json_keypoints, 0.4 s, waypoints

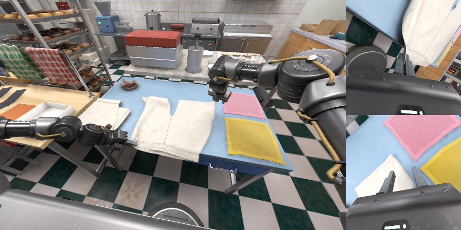R 729 -186 974, 49 -29 -82, -51 -86 0, 46. L 413 266 865, 31 -58 -75, 27 -70 66, 3. Base. Head 9 46. Camera 130 12 1420, 69 11 -72, 15 -99 0
{"right": {"points": [670.2, -151.7, 1072.7, 746.2, -157.8, 974.3, 712.4, -214.8, 974.1]}, "left": {"points": [375.5, 336.2, 955.4, 416.4, 258.2, 873.0, 410.1, 274.6, 857.7]}, "base": [0.0, 0.0, 0.000], "head": [0.152, 0.800]}

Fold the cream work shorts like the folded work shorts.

{"right": {"points": [671.6, -143.5, 1073.4, 747.7, -148.3, 974.9, 714.9, -205.8, 974.7]}, "left": {"points": [375.5, 329.5, 954.9, 414.5, 251.8, 871.6, 409.4, 266.0, 858.3]}, "base": [5.2, 0.1, 0.026]}
